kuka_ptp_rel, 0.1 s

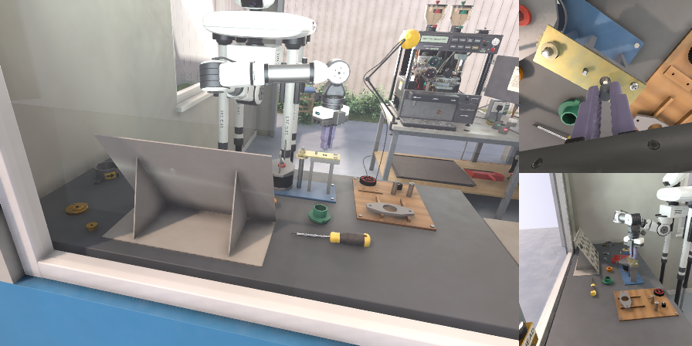R joints 9 106 -80 108 -72 94 54, 555 336 175, 0 0 -100, -72 69 0, 12. Torso joints 625. Base. Camera 1536 324 517, -89 -18 -43, -22 97 4

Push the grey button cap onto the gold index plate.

PTP_REL {A1 0.05, A2 -0.06, A3 -0.08, A4 0.15, A5 -0.07, A6 -0.10, A7 0.07}
GRIP(0.2)
